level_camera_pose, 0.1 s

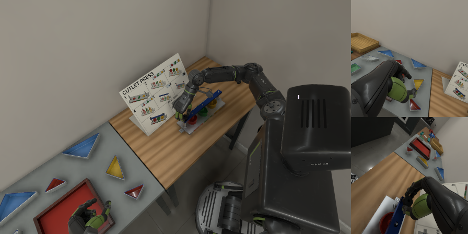R 0 770 546, 2 100 -2, -73 0 -68, 24, tips 16 25 124, 24 63 126, 6 65 125, -10 43 56, -22 41 51. L -262 564 94, 11 64 76, 99 1 -15, 18, tips 15 -24 124, 15 -70 126, 7 -44 74, -10 -40 66, -21 -39 59. Base. Camera 886, -5 81 58, 100 6 0
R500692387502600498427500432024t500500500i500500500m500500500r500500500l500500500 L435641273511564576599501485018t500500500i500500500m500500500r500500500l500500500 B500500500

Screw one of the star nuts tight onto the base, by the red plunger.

R500693386502600498407501462009t501513497i499493498m500495498l501499501 L435641273511564576599501485017t500499500i501500500l499500500
